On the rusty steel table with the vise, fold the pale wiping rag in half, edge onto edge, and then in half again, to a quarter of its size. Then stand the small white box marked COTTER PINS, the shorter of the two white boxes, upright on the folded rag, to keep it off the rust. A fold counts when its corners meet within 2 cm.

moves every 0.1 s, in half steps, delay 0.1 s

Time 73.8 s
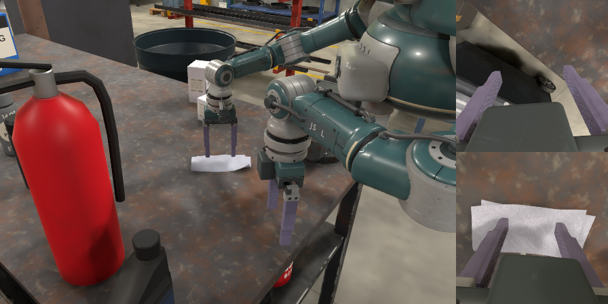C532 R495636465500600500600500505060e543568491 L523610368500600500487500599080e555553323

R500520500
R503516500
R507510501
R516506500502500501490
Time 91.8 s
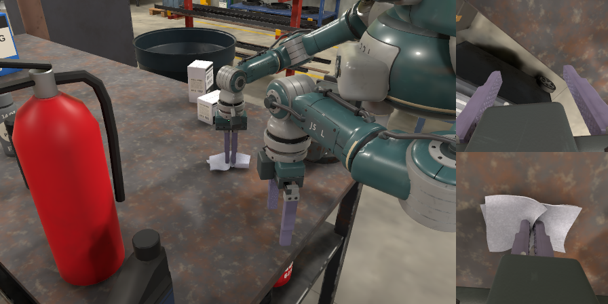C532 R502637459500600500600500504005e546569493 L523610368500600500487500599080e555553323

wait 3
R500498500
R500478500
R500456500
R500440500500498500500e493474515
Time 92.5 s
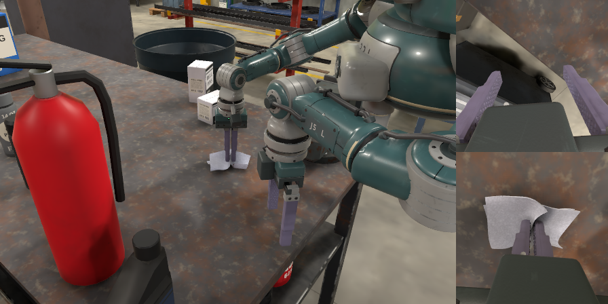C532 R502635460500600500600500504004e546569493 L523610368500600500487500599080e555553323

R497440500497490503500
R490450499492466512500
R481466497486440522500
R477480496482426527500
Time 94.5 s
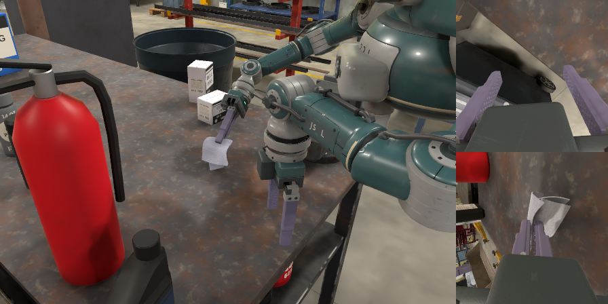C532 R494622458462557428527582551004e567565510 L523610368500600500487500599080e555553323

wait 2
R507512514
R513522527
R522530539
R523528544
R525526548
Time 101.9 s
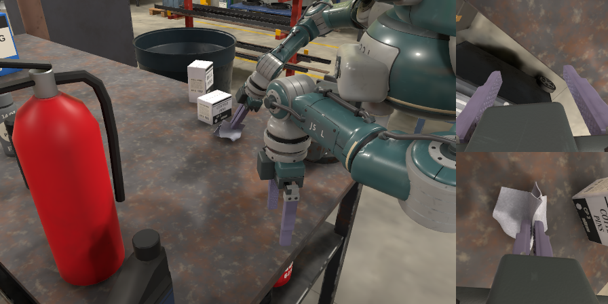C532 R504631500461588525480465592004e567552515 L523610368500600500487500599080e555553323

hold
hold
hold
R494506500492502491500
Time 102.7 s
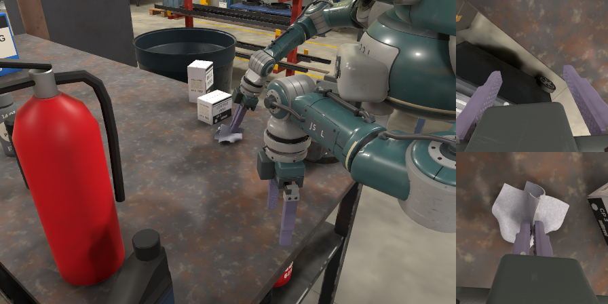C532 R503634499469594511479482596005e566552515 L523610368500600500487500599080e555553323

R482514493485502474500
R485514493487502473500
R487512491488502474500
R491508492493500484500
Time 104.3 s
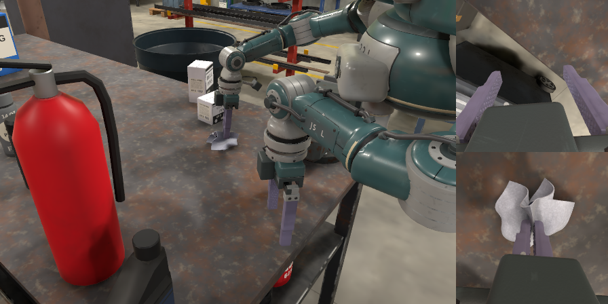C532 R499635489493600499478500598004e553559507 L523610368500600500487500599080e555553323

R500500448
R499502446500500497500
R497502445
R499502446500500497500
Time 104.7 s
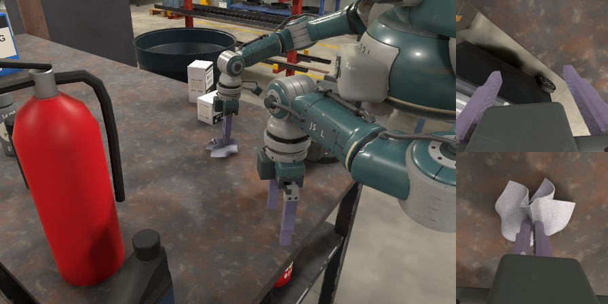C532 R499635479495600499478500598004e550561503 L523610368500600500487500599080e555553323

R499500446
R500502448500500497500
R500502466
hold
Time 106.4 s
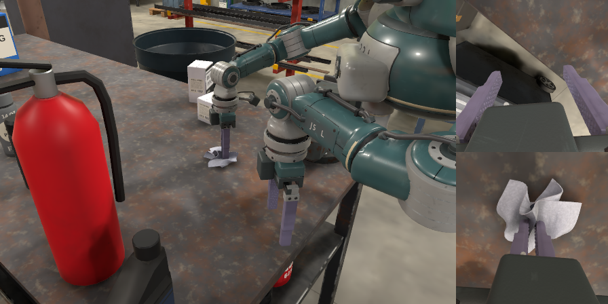C532 R499637466500600500478500598012e545565495 L523610368500600500487500599080e555553323

R500502500500500500539
hold
hold
hold
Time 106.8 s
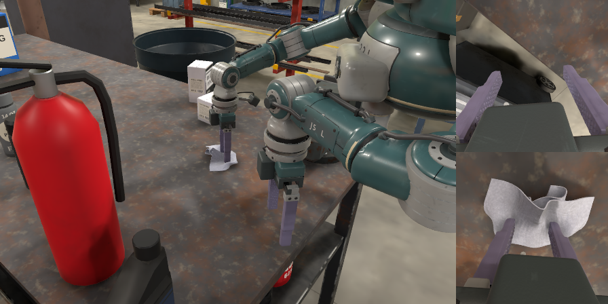C532 R499638467500600500478500598048e545565495 L523610368500600500487500599080e555553323

hold
hold
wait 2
R499490502
R500474503
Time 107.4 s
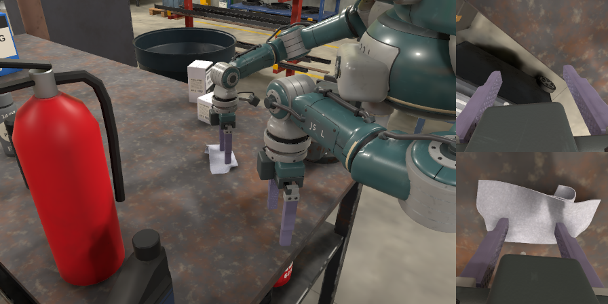C532 R499637467500600500478500598060e545565495 L523610368500600500487500599080e555553323

R498456509502500501490
R498444517500500500490
R496440526500500500485
R495438530
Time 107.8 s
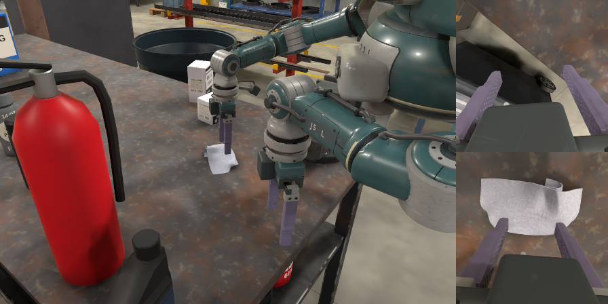C532 R498629469500600500478500598060e545562498 L523610368500600500487500599080e555553323

R496450526
R498472514
hold
hold
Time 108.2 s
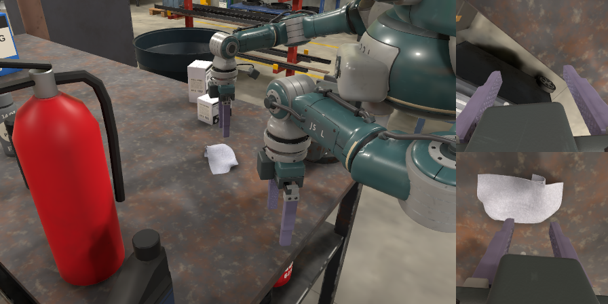C532 R498621473500600500478500598045e546558501 L523610368500600500487500599080e555553323

R500500500
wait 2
R490518478
R480534456500498500500
R473546440500496500500
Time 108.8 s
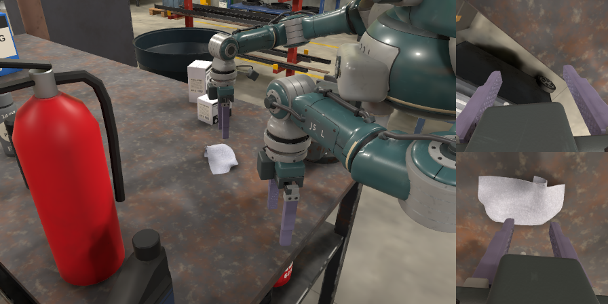C532 R497623471500600500478500598045e545558500 L523610368500600500487500599080e555553323

R471546441500496500500
R475546447500496500500
R479544453
R486540470
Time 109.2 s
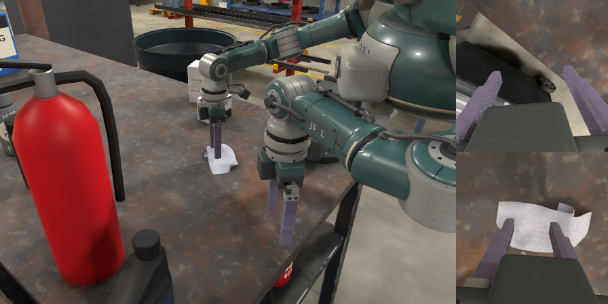C532 R492631460501600500476500597045e539563489 L523610368500600500487500599080e555553323

R495536485
R497532497
R500526500
R500516500
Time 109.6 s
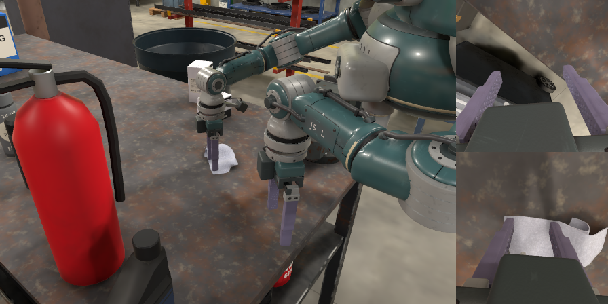C532 R490639457500600500476500597045e538567483 L523610368500600500487500599080e555553323

R500508500
R501506498500498500497
R501506498500498500490
R503506500500498500490
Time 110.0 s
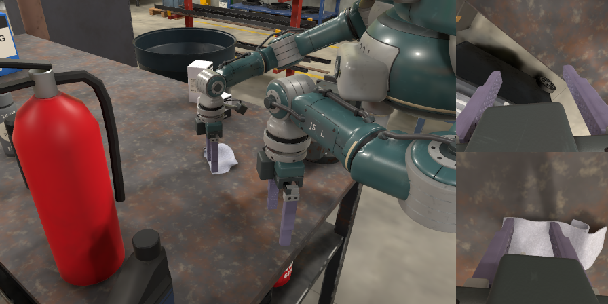C532 R490639457500600501475499597045e538567482 L523610368500600500487500599080e555553323

R503506500497500500490
hold
R504506498498500499490
R504506498498500499490
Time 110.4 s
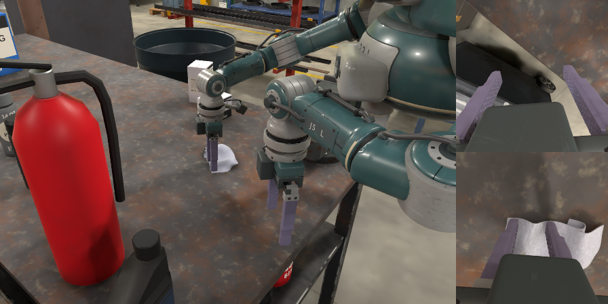C532 R490639457499600500475500597035e538567483 L523610368500600500487500599080e555553323

R504506498498500499490
R504506498498500499490
R504506495498500499490
R504506495498500499490
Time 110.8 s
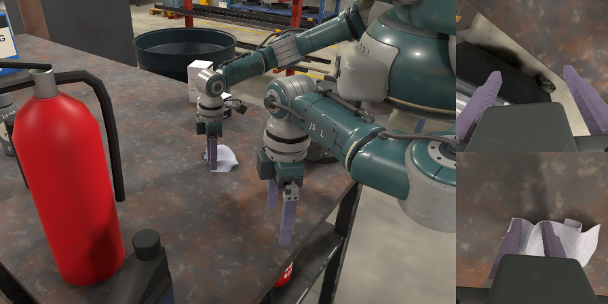C532 R490639457500600501475499597026e538567483 L523610368500600500487500599080e555553323

R504506498498500499490
R504506498498500499490
R504506498498500499492
R504506498500500500492
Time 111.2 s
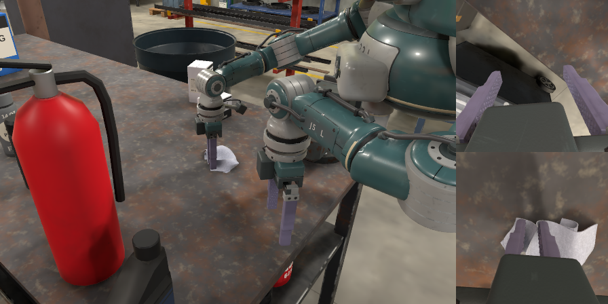C532 R490639457500600500475500597011e538567482 L523610368500600500487500599080e555553323

R504506498500500500495
hold
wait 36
R503502500
R501498498
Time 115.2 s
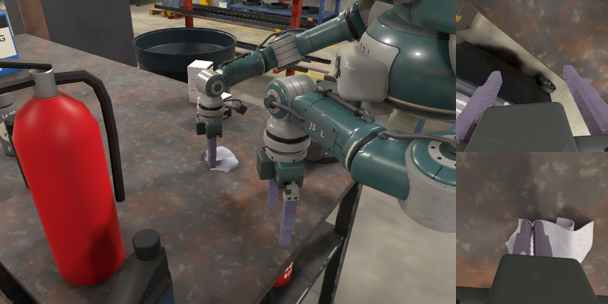C532 R490639457500600501475499597003e538567482 L523610368500600500487500599080e555553323

hold
R500492500499500502500
R499474504497500503500e505484522
R499452510496500507500
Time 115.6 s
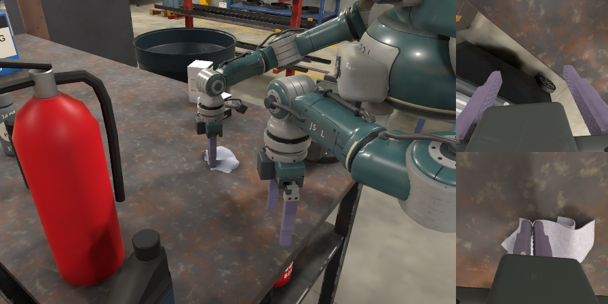C532 R490638457499600500475500597003e538567483 L523610368500600500487500599080e555553323

R497438513497500513500
R495434515495500515500
R494430519494500519500
R492426525493500523500
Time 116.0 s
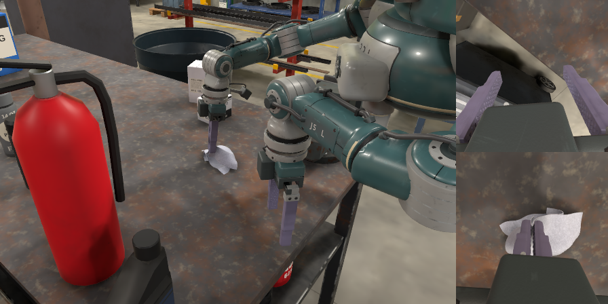C532 R489626459491600498475500597003e540562491 L523610368500600500487500599080e555553323

R491422529494500529500
R490420533491500532500
R489418535491500535500
R488420532491500535500
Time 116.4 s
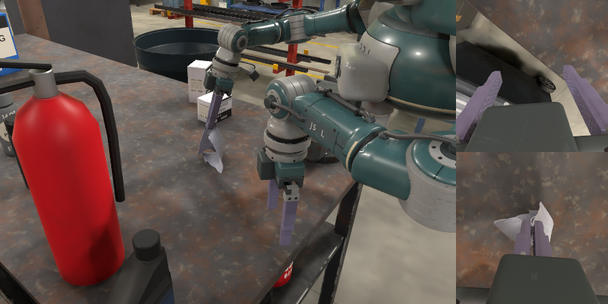C532 R488611465471596493475500597003e547556502 L523610368500600500487500599080e555553323

R488422526491500535500
R489424525490500533500
R489426522490500533500
R492432519492500530500
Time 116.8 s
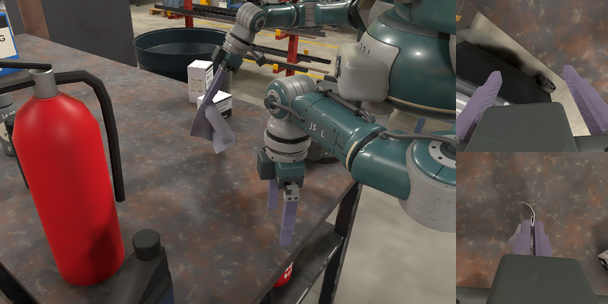C532 R485596470450586487475500597003e557549512 L523610368500600500487500599080e555553323

R495456512496500520500
R499482504498498509500
hold
hold
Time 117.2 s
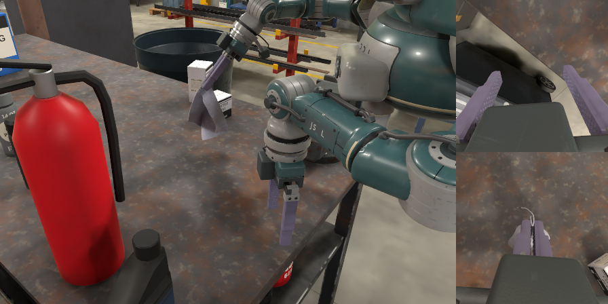C532 R485588472440579485475500597003e564544516 L523610368500600500487500599080e555553323

hold
hold
hold
hold
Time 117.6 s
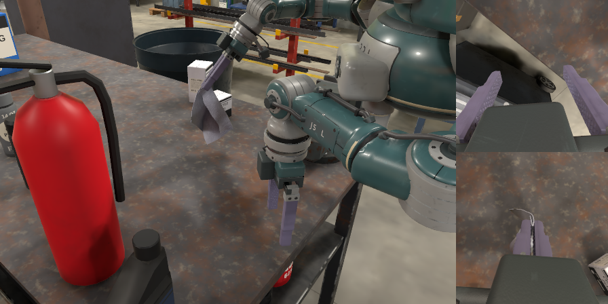C532 R485588472440579485475500597003e564544516 L523610368500600500487500599080e555553323

hold
hold
hold
hold
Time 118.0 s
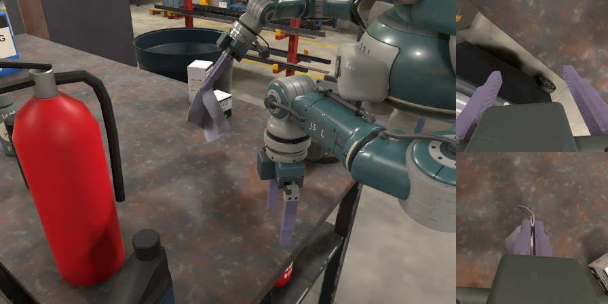C532 R485588472441579485475500597003e564544516 L523610368500600500487500599080e555553323

hold
hold
hold
hold
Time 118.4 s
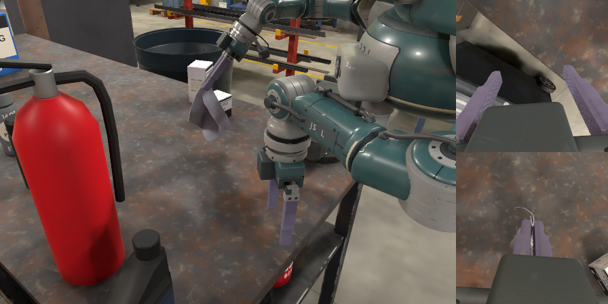C532 R485588472441579485475500597003e564544516 L523610368500600500487500599080e555553323

hold
hold
hold
hold
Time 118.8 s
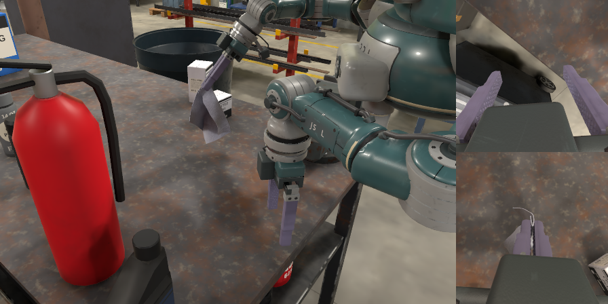C532 R485588472441579485475500597003e564544516 L523610368500600500487500599080e555553323

hold
hold
hold
hold
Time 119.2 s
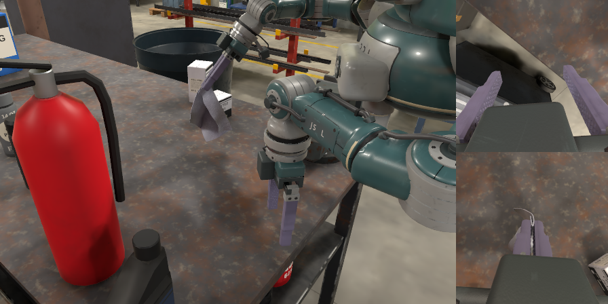C532 R485588472441579485475500597003e564544516 L523610368500600500487500599080e555553323

hold
hold
hold
hold
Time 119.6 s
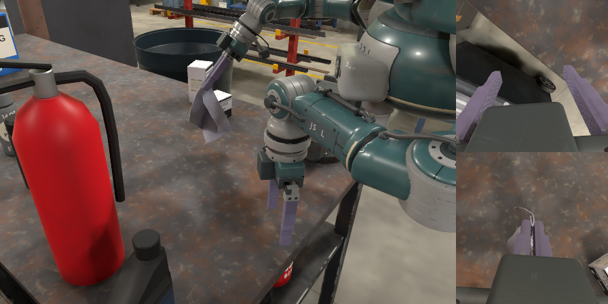C532 R485588472441579485475500597003e564544516 L523610368500600500487500599080e555553323

hold
hold
hold
hold
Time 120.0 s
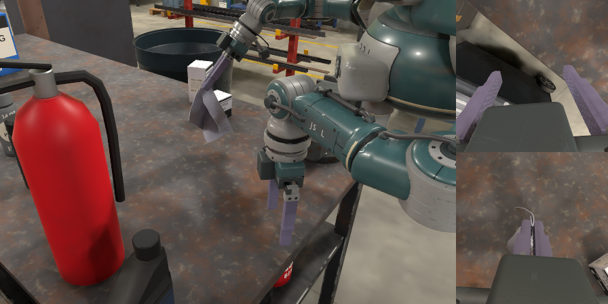C532 R485588472441579485475500597003e564544516 L523610368500600500487500599080e555553323

hold
hold
hold
hold
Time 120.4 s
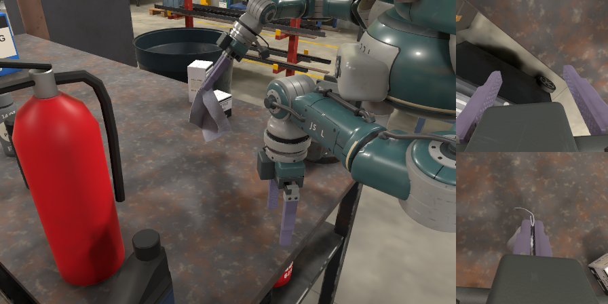C532 R485588472441579485475500597003e564544516 L523610368500600500487500599080e555553323

hold
hold
hold
hold
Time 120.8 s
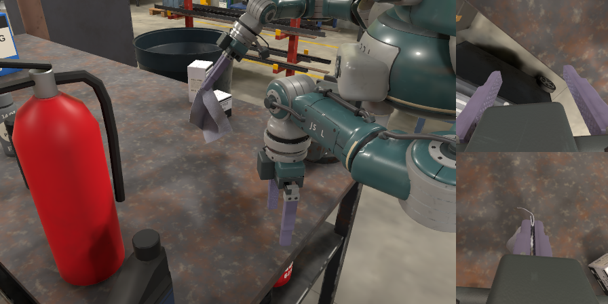C532 R485588472441579485475500597003e564544516 L523610368500600500487500599080e555553323

hold
hold
hold
R502500489500502500500
